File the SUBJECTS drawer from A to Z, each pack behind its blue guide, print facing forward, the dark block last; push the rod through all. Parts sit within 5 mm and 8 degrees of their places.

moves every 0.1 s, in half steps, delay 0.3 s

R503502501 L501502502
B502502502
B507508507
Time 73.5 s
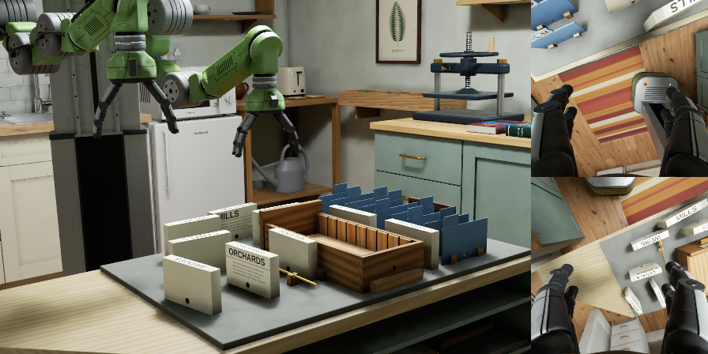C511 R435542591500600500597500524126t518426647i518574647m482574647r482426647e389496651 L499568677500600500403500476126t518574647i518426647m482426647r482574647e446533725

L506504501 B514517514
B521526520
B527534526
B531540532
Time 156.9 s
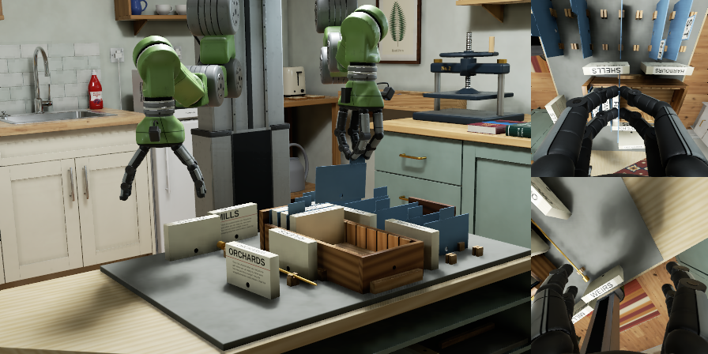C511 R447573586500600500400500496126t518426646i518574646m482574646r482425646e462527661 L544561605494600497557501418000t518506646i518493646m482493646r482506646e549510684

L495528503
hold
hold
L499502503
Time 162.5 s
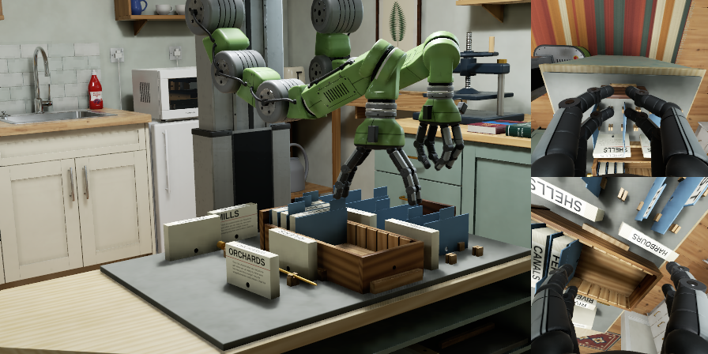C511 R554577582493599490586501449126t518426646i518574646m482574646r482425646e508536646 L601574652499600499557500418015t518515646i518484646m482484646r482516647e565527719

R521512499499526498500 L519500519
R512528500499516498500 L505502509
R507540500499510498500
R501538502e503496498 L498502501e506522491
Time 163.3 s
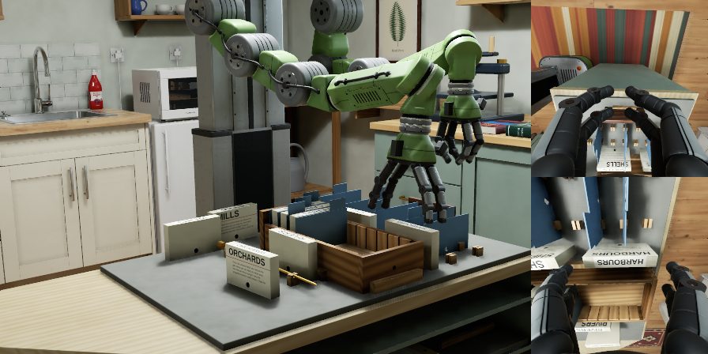C511 R566586581489599493557500418126t518426646i518574646m482574646r482425646e519527642 L613574662499600500557500418015t518515646i518484646m482484646r482516647e569529723

hold
R498500501
hold
hold
L497500499
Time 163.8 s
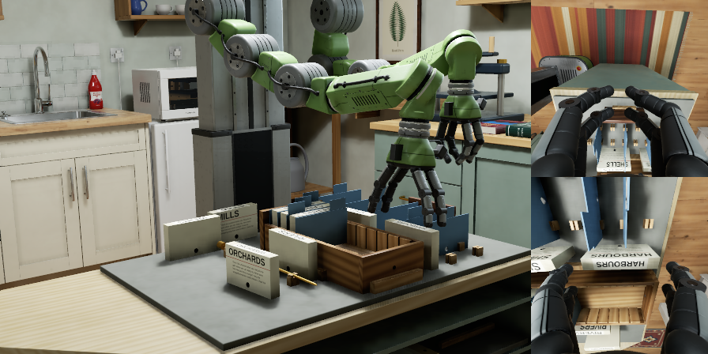C511 R565587581489599492557500418126t518426646i518574646m482574646r482425646e518527642 L613573662499600500557500418015t518515646i518484646m482484646r482516647e569529723

hold
hold
hold
hold
R496504500498502501500
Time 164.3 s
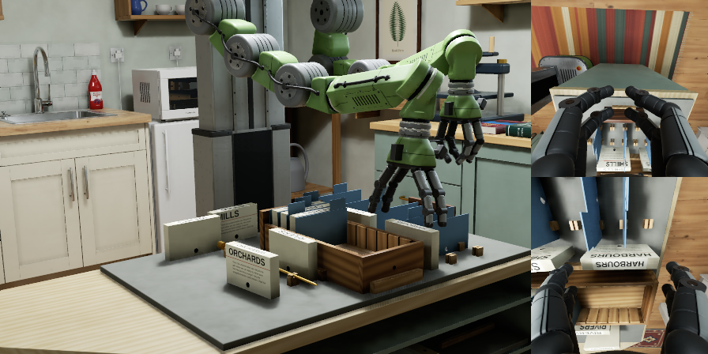C511 R566586581489599492557500418126t518426646i518574646m482574646r482425646e519527642 L613573662499600500557500418015t518515646i518484646m482484646r482516647e569528723

R493512500
R493522500
R496528500 L494502501
R498528501t500503500i500496500m500497500r500503500 L485502502
R499518503t500509500i500491500m500491500r500509500 L466504502
R498508504t500512500i500488500m500488500r500512500 L443508502499500503500
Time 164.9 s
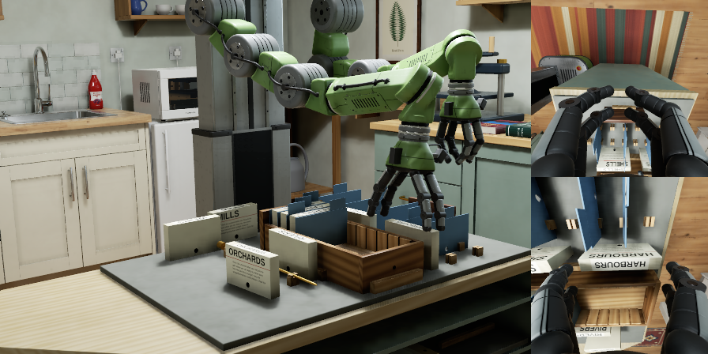C511 R565590581489599492557500418126t518426646i518574646m482574646r482425646e518528642 L613573662499600500557500418015t518515646i518484646m482484646r482516647e569529723

R497504502i500501500m500488500r500511500e502496499 L415512503498500504500e468526520
Rt500500501i500494502m500499501r500501501 L389514503496500505500
R497500502t500503502i500486504m500497502r500503502 L374516502496500505500
Rt500506503i500478505m500492503r500509503 L367516502497500507500
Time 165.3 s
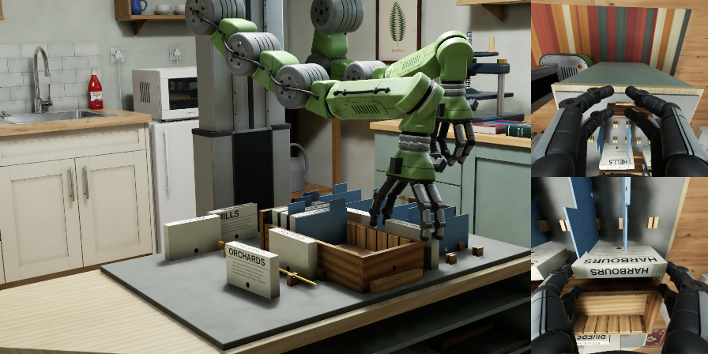C511 R565593581488599492557500418121t518432646i518569646m482565647r482434647e518528642 L606574662499600500557500418015t518515646i518484646m482484646r482516647e566530725

R497500502t500510503i500482504m500489502 L363518502498500508500
R498496501t500514503i500482503m500489501r500510501 L365518501497500507500
R498478501 L370518503497500507500
R498456501r500504500 L380516504497500507500
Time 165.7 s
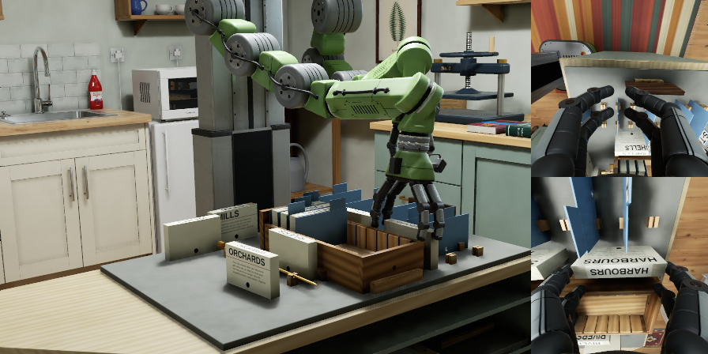C511 R565593581489599492557500418121t518430646i518567647m482557649r482443649e518528642 L577577662495600496558500418015t518515646i518484646m482484646r482516647e554538735

R495440503500494500500i500481503 L403512503499500506500e489512509
R488432503500486500500e499484498 L428510502499500506500e492504502
R472434503500464500500 L456506501
R452446506500438500500e470548512 L479506501e498500497
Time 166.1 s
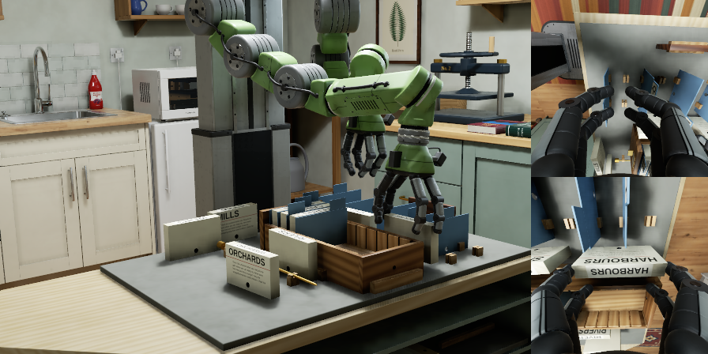C511 R565588580489599492557500418120t518432647i518568646m482549649r482450650e518528642 L553580662492600495558500418015t518515646i518484646m482484646r482516647e550542739

R434460508500414500500e482538504 L491502501e501502497
R422472506501398502500e445546517
R414474506500390500500
R415484508501390502500
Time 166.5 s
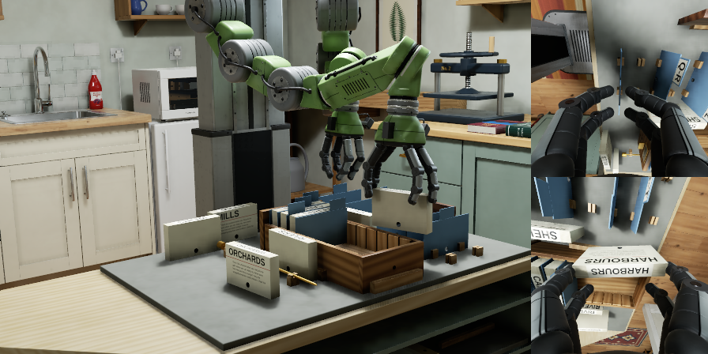C511 R559575581492599489577499436120t518432647i518569646m482548650r482451650e514531644 L542581662490599494558501418015t518515646i518484646m482484646r482516647e549543740

R422488506499398503500
R431500507499412503500
R450516507501438502500
R469530507501464502500
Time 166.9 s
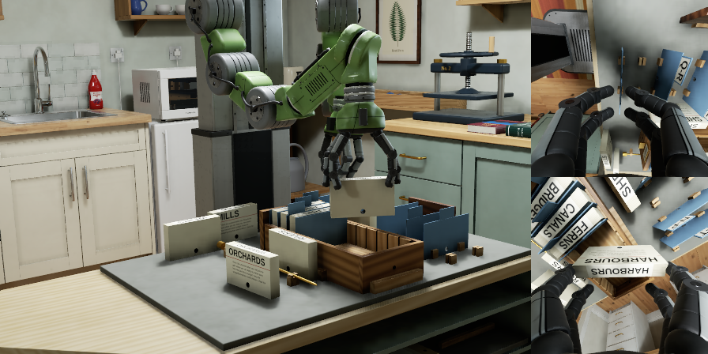C511 R542569582502599486600499509121t518432647i518569646m482548650r482451650e500540648 L542581662490599494558501418015t518515646i518484646m482484646r482516647e549544740

R485528507501484502500
R494518506
R498508504
R499504503500500500500
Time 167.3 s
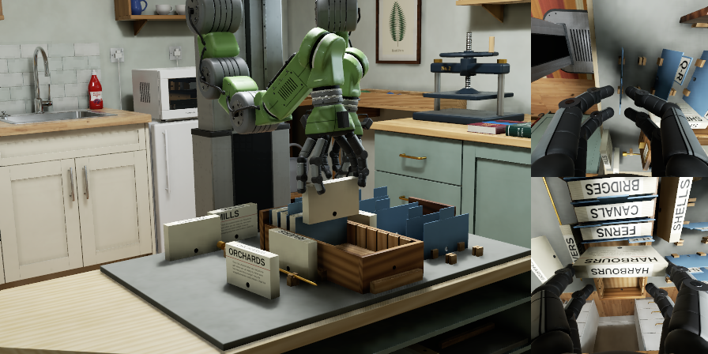C511 R531572584508599488583500556121t518432647i518569646m482548650r482451650e492544652 L542581662490599494558501418015t518515646i518484646m482484646r482516647e549544740

hold
hold
R498500504
R497500507498500501500
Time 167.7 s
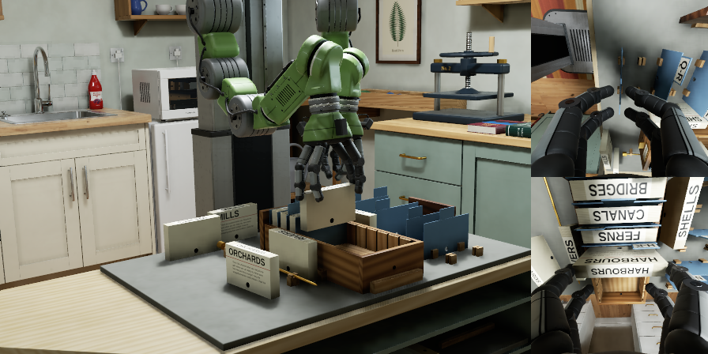C511 R531574584508599489582500557121t518432647i518569646m482548650r482451650e491544653 L542581662490599494558501418015t518515646i518484646m482484646r482516647e549543740

R497504507
R498508508498500501500
R499512506
R499518503
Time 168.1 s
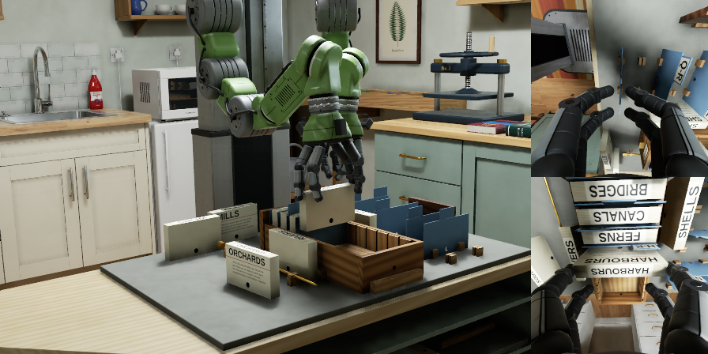C511 R530574584508599488582500557121t518432647i518569646m482548650r482451650e491545653 L542581662490599494558501418015t518515646i518484646m482484646r482516647e549543740

R499518503
R499514503
R499508503
hold
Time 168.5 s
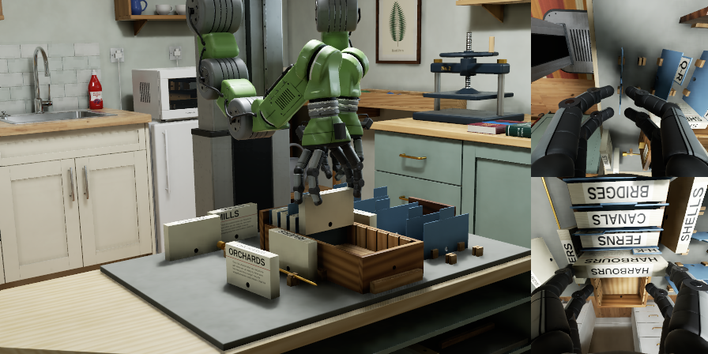C511 R530577585508599488582501557121t518432647i518569646m482548650r482451650e491546654 L542581662490599494558501418015t518515646i518484646m482484646r482516647e549543740

R499500503
hold
hold
R501504502
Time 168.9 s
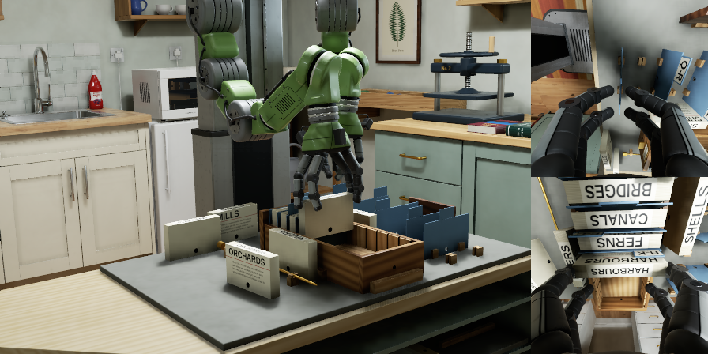C511 R530579585508599488582501557121t518432647i518569646m482548650r482451650e490547655 L542581662490599494558501418015t518515646i518484646m482484646r482516647e549543740

R501510502 L501504502
R501520502 L501514502497500499500
R499530503 L499522503
R499534503 L499528503
R499532503t500508502i500484503 L499528503500502500500t500498500i500502500m500502500r500497500
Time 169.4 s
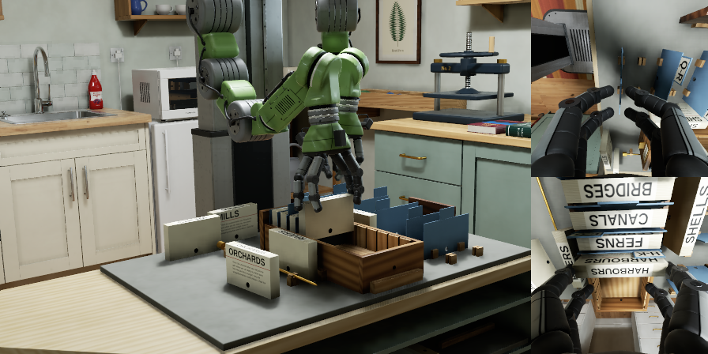C511 R530580585508599488582501557121t518432647i518569646m482548650r482451650e490548655 L542582662490599494558501418015t518515646i518484646m482484646r482516647e549544740

R499520503t500503501i500495501 L499522503t500496500i500504500m500505500r500495500
R499510503t500499500i500501500m500501500r500499500 L499512503r500495500
Rt500499500i500501500m500502500r500498500 Lt500496500i500504500m500505500r500495500
Rt500499500i500501500m500503500r500497500 Lt500496500i500504500m500505500r500495500
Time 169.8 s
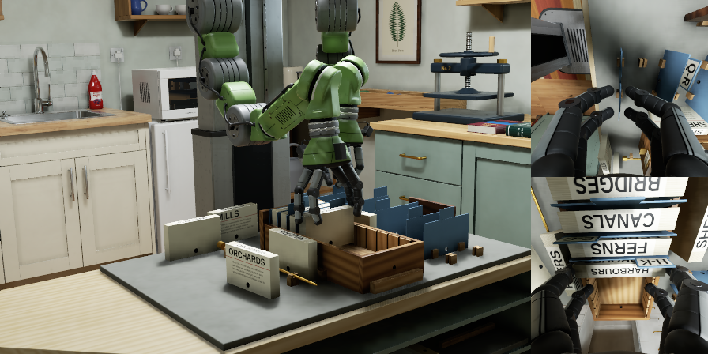C511 R530587585508599488582501557121t518432647i518569646m482548650r482451650e489550656 L542587662490599493557500418014t518515646i518485646m482485646r482515647e549546741

Rt500498500i500502501m500503501r500497501 Lt500496500i500504500m500505500r500495500
Rt500496499i500504500m500509500r500491500 Lt500496500i500504500m500505500r500495500
Rt500495500i500503501m500518499r500483499 Lt500496501i500504501m500501500r500499500
Rt500497500m500518497r500483497 Lt500501500i500502500m500500499
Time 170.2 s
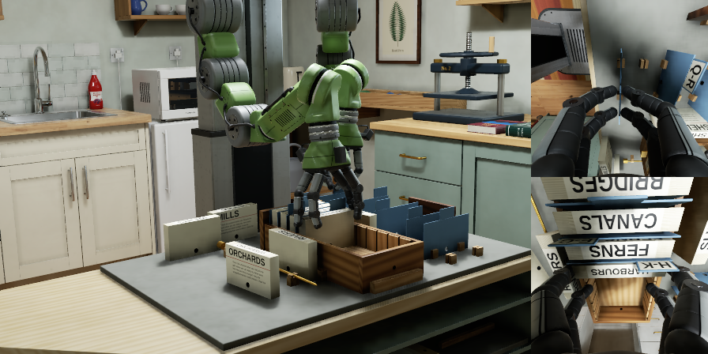C511 R530588585508599488582501557125t518430646i518571646m482550650r482449650e489551657 L542588662490599493557500418005t518510646i518489646m482490647r482509647e549547741

R501496502i500499501m500514497r500488497 Lt500497498i500505498m500507497r500493497
R501490502t500501501r500493498 L499502503t500494496i500509495m500513495r500488495
R499474503m500504499 L498494501t500490495i500512493m500515493r500484492
R499460503r500498499 L500484500t500491496r500485493
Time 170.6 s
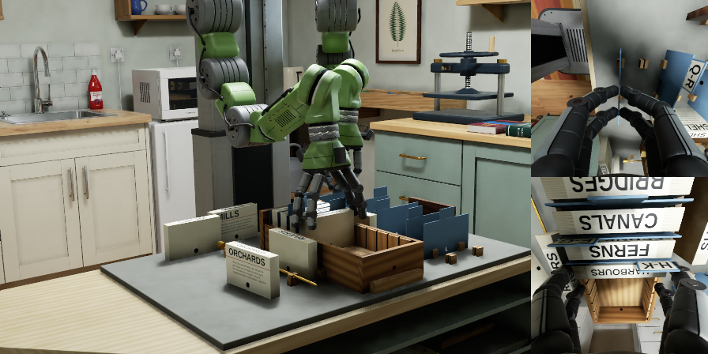C511 R530588585508599488582501557126t518424646i518575646m482566649r482433649e489551657 L542588662490599493557500418000t518507647i518492647m482491647r482508647e549547741

R498458501t500501500 L502470496i500511495
R499464503 L504460491
R501480502 L510468478
R501494502r500499500 L516480464
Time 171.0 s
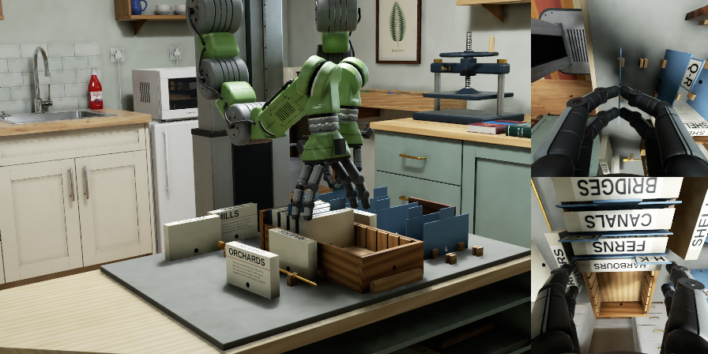C511 R530582585508599488582501557126t518425647i518574647m482574647r482427647e490549656 L542586662490599493557500418000t518506646i518493646m482493646r482506647e549546741

R500500500 L515492463
L513498471
L506500487
hold
